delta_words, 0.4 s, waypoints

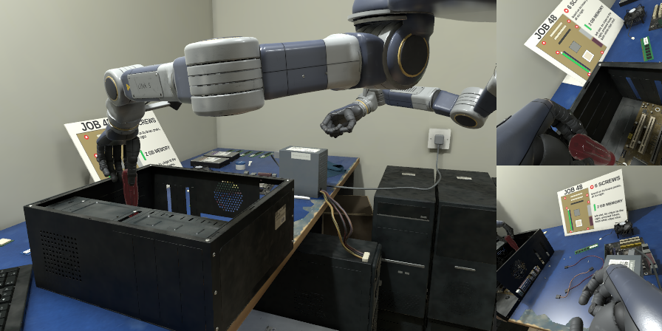R 272 196 1212, -27 56 -78, -92 9 39, 8, tips 18 30 106, 18 64 108, 7 43 74, -10 40 66, -21 40 59. L -270 225 841, -1 100 3, 53 3 -85, 23, tips 15 -28 125, 22 -67 126, 4 -64 125, -13 -59 121, -28 -61 109. Base. Camera 411, 0 24 97, 100 2 0

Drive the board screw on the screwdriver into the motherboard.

R right 0 tipaway 0 open 1t500499500i500500500m500500500r500500499l499500499 L left 1 down 2 away 2 cw 39 close 15t505472490i499523491m500505498r500500500l500500500 B500500500
